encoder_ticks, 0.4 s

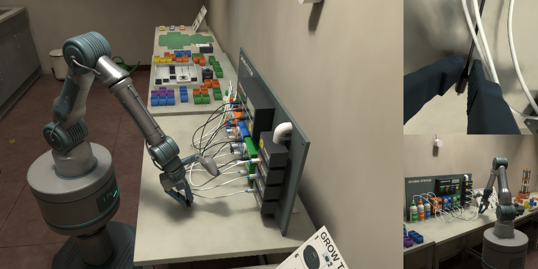R joints 10 25 119 28 25 26, 553 -39 43, 26 16 -95, 82 48 31, 11. Torso joints 85. Base. Camera 821 -759 849, -24 79 -56, 96 30 1
2158,2336,3399,2369,2329,2340,11,85,0,0,2048

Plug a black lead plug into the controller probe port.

2158,2335,3399,2370,2329,2340,0,85,0,0,2048
